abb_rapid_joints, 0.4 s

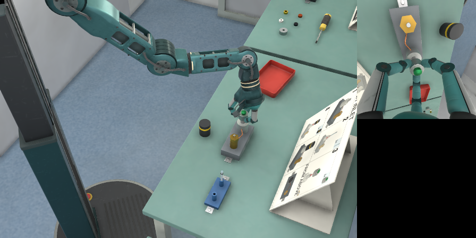R joints 11 35 54 -27 -81 -107, 561 -118 112, -4 20 -98, -14 97 20, 25, tips 0 -21 152, 18 10 152, -18 10 151. Torso joints 834. Base. Camera 85 -1066 1272, 16 65 -75, 95 -30 -5
MoveAbsJ [11.2,35.4,54.2,-27.0,-80.7,-107.5], vmax, fine, tool0;
g_MoveTo 25.1;
Set_thumb [0.0,-21.2,151.8];
Set_index [18.1,10.4,151.7];
Set_middle [-17.8,10.3,151.4];
Set_torso [833.5];
Set_base [0.0,0.0,0.0];

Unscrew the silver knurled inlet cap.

MoveAbsJ [12.6,31.6,61.3,-11.1,-66.6,-156.2], vmax, fine, tool0;
g_MoveTo 10.4;
Set_thumb [0.0,4.5,138.1];
Set_index [-12.6,-7.4,129.8];
Set_middle [11.1,-6.6,130.5];
Set_base [-0.1,0.0,0.0];
